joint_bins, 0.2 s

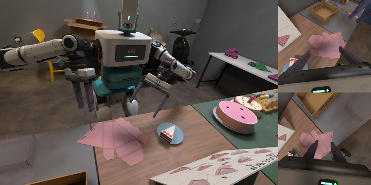R joints 59 82 -32 137 -87 99 115, 357 -320 181, 32 2 -95, -84 -47 -29, 56. L joints 68 26 -61 115 -108 74 27, 430 -68 152, 20 -62 -76, -83 -52 20, 128. Torso joints 282. Base. Camera 822 -403 581, -67 50 -55, 52 84 14

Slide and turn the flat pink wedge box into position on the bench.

126 118 107 120 117 129 149 111 133 100 106 122 93 144 172 255 129 128 128 128
